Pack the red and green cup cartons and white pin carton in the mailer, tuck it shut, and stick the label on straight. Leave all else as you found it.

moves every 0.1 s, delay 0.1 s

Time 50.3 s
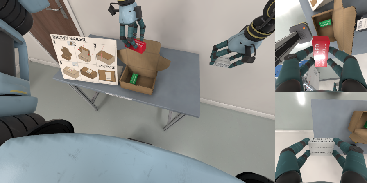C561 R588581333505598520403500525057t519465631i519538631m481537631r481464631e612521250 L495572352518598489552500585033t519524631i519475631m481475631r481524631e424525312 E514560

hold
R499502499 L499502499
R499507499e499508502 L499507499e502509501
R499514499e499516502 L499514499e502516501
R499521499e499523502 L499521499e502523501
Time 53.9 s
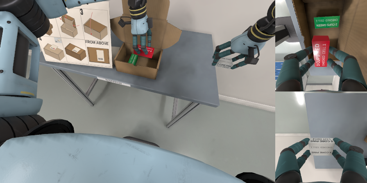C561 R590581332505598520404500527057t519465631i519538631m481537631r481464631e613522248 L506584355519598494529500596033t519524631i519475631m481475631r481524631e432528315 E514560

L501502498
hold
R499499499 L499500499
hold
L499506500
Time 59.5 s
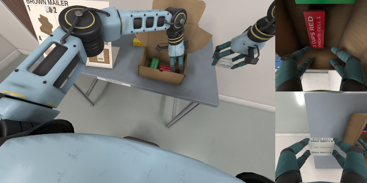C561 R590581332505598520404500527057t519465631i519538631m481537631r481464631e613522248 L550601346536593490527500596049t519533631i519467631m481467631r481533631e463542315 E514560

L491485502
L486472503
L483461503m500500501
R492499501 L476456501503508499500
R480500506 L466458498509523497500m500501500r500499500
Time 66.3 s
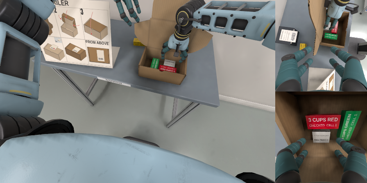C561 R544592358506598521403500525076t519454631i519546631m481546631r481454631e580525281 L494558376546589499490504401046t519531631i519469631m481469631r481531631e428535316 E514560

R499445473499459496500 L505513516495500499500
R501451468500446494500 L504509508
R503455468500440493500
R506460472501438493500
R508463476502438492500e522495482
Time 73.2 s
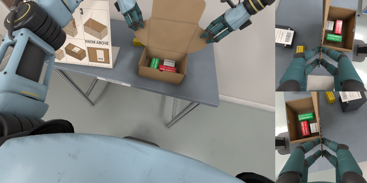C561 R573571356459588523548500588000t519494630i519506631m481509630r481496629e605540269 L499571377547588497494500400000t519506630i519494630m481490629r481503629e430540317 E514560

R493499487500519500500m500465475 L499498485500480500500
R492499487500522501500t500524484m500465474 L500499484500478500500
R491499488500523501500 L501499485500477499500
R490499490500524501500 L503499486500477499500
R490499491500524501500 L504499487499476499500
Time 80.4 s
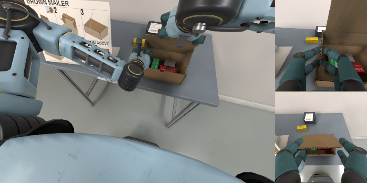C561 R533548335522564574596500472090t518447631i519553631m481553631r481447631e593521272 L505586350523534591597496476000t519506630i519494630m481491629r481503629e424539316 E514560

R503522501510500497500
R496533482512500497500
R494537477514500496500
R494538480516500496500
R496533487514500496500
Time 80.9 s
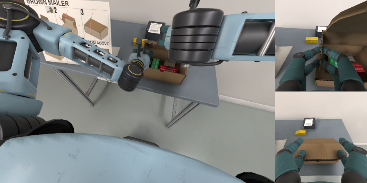C561 R532561330525547585596500472090t518447631i519553631m481553631r481447631e594525274 L505587350523534591597496476000t519506630i519494630m481491629r481503629e424539316 E514560

R499513497505500499500
R502489506494500502500
R505469515484498506500e510490487
R508459521479495509500
R509463522480487516500m500499501e524506483
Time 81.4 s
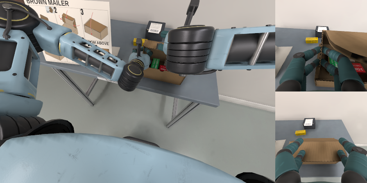C561 R533556334522557579596501473090t518447631i519553631m481554631r481447631e595524272 L505586350523534591597496476000t519506630i519494630m481491629r481503629e424539316 E514560

R510474520483480521500e533523482
R512484519486476525500e535531481
R514491520488475527500
R514495521489474528500
R515501522490475528500m500500499
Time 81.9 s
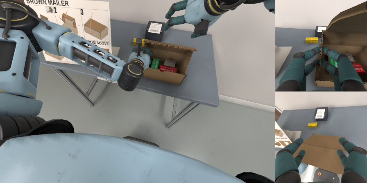C561 R537549343471574561594533504090t518447631i519553631m481553632r481447631e607534265 L505586350523534591597496476000t519506630i519494630m481491629r481503629e423539316 E514560

R519514526492477525500
R524527530495480523500
R528541532497483520500
R529549531499485518500
R529553530499486516500
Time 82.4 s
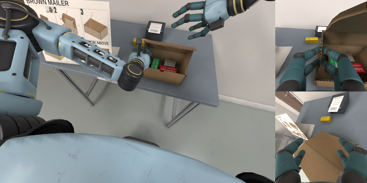C561 R546563355435563542576561524090t518447631i519553631m481553631r481447631e610550265 L505586350523534591597496476000t519506630i519494630m481491629r481503629e423539316 E514560

R528554529500487515500
R524552528500488514500 Li500537467m500532478r500470477
R517549525500489513500
R500541520500493509500
R485532514
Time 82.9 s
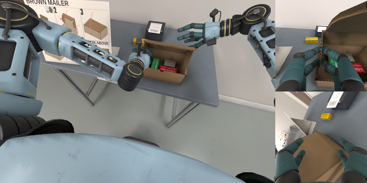C561 R553581365419551531559573534090t518447631i519553631m481553631r481447631e601563272 L505586349523534591597496476000t519506630i519494630m481491629r481503629e423539316 E514560

R477521506502499500500
R479514499504500498500
R486507496
hold
R497500498501500500500
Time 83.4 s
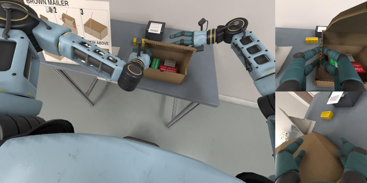C561 R546587366419550531559572537090t518447631i519553631m481553631r481447631e599566273 L505586350523534591597496476000t519506630i519494630m481491629r481503629e423539316 E514560

hold
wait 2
Lt500507500i500504496m500498498r500506501
Lt500513500i500493499m500494499r500509501
Lt500512499m500494499r500509501
Lt500515500i500493500m500493499r500509501
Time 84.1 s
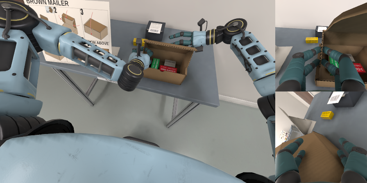C561 R546587366419549532559572537090t518447631i519553631m481553631r481447631e599567273 L505586349523534591597496476010t519516630i519490629m481487628r481510630e423539316 E514560

Lt500505501i500489501m500493501r500510501
Lt500500501i500493502m500496502r500506501
Lt500496501i500496502m500498503
Lm500500502
Lt500498500
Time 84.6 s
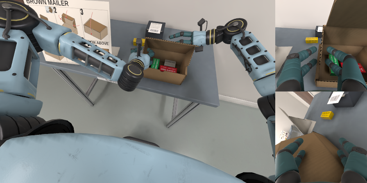C561 R546587366419549532559572537090t518447631i519553631m481553631r481447631e599567273 L505586349523534591597497476023t519520631i519481631m481481630r481518631e423539316 E514560

Rr500500499
Lt500499500
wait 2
L497495488
L495492476500501501500
L500492465499503505500
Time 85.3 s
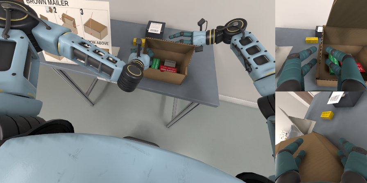C561 R546587366419550532559572537090t518447631i519553631m481553631r481447630e599567273 L504585345524534591597497476021t519518631i519481631m481482631r481519631e423538315 E514560

Rr500500501 L508495459497506511500
L519499455494510520500
Rr500499501 L527501454491514527500
L527498457487520532500
R500499498501500500500 L522494462484525535500
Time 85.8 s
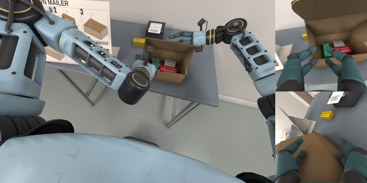C561 R546587366419549531558572537090t518447631i519553631m481553631r481446631e598567273 L512584328525552581587524457021t519518631i519481631m481482631r481519631e433533317 E514560

R499499498 L518490465481528536500
R498499497502500499500 L516487468480529537500
L517484470479530537500
R499500497r500500499 L517481475478530536500
L517476482475532529500
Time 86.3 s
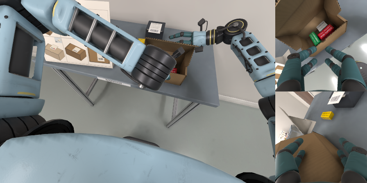C561 R546587366419549532559571538090t518447631i519553631m481553631r481446631e599567272 L518580317518581556548542423021t519518631i519481631m481482631r481519631e439523314 E514560

R499500498501500500500 L517470489471533522500
Rr500501500 L516464496468533517500
R498499498502500499500 L516461501467532515500
R499499497 L515460503467532514500
Rr500502500 L515462504469530512500
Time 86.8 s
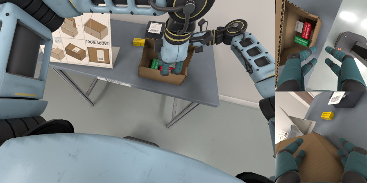C561 R546587366420549533559570539090t518447631i519553631m481553631r481446631e600567271 L525567314507599510498510401021t519518631i519481631m481482631r481519631e446524314 E514560

L512469503473525510500e540500494
R499500498 L509476502480519508500e535493490
Rr500502501 L505485500488512505500
hold
L500497499
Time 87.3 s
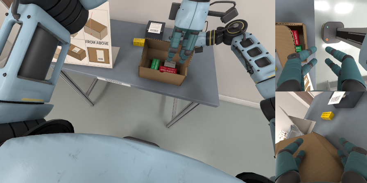C561 R546587365420549533559570539090t518447631i519553631m481553631r481446631e600567271 L528557314495598482473481406021t519518631i519481631m481482631r481519631e458523311 E514560

Rr500503501
hold
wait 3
Rr500503500 L498500501
hold
Rr500504500
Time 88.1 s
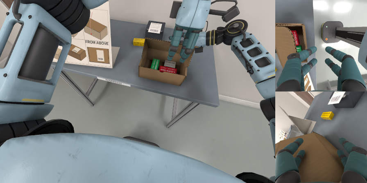C561 R546587365420549533559570539090t518447631i519553631m481553631r481446631e600567271 L529557315495598482473481406021t519518631i519481631m481482631r481519631e458523311 E514560

hold
hold
R500500497501499500500 L503499505495499501500e511499497
R500500495r500503501 L507499511491499502500e520499493
R501500495r500503501 L508502513
L505507511497500501500
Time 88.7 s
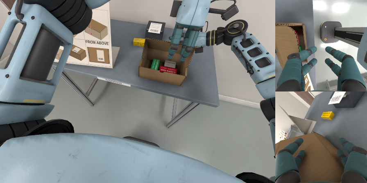C561 R546587365419549533559570540090t518447631i519553631m481553631r481447631e601568271 L530557317493597476474475407021t519518631i519481631m481482631r481519631e463522310 E514560

L501513504503500499500
L499517500507500498500i500495501m500496502
L498520498510499497500i500489503m500490503
R499502499501498499500r500499500 L498520497511499497500i500484504m500486504
L498520497511499497500m500484504
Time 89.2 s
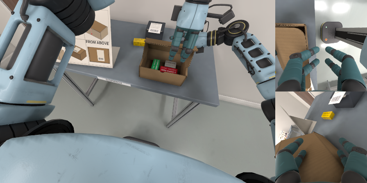C560 R547587365419549534559571539090t518447631i519553631m481553631r481449632e601567271 L531563318495599484473483405015t519518631i519487630m481487630r481519631e460522312 E514560

L497520497511500497500i500484503m500484503
Rr500498500 L498521499512500497500i500484503m500484503
L498521500512500496500
R498502497502499498500r500497499 L498521501513499496500
Rr500497499 L498520501513499496500
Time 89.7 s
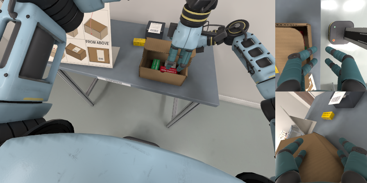C560 R547586365419548533559571539090t518447631i519553631m481553631r481449632e601567271 L531570316500600500473500404021t519518631i519481632m481481632r481519631e454522313 E514560

Rr500497499 L499520501514499496500
L499520501515500495500
Rr500497499 L499522502517500495500
R497502496502498499500 L499522503518500494500i500507497m500508497
L499523504518500494500i500510497
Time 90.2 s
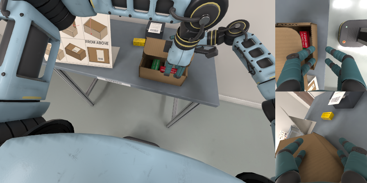C561 R546587365420549534559570539090t518447631i519553631m481553631r481448631e601567270 L531580317506597524474525407024t519518631i519478632m481478632r481519631e451521312 E514560

R498501497502498499500r500497500 L500522504518500494500i500509497m500508497
L501521506517500495500
L502520508517500495500
L503520511516500495500
L503518513516500495500
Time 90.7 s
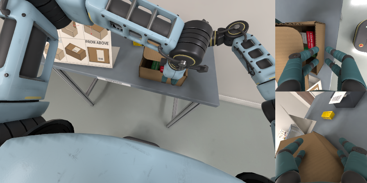C561 R546587364419549533559569541090t518447631i519553631m481553631r481447631e601568270 L532589321513587548477550416015t519518631i519487629m481487629r481519631e453520312 E514560

L503515515514500495500
R499499498503500499500 L504510517513501496500
R498500496509500497500 L503505516511501497500
R497501493515500495500 L503502512510500497500
R496502491520499494500 L501501506507500498500
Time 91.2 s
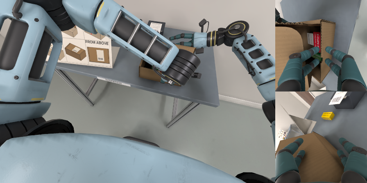C561 R546587364421548538561565546090t518447631i519553631m481553631r481444631e603569268 L533593328517576563480565427014t519518631i519488629m481489628r481519631e456521311 E514560

R496504490523499493500 L500502500505500498500
R496504490524499493500r500503501 L498504497505500499500r500499500
R496505491525499492500r500504501 L497505494506500498500r500498500
R497506491525499492500r500505501 L497505492506500498500
R497506492524499493500r500507501 L497505492506500498500r500499500
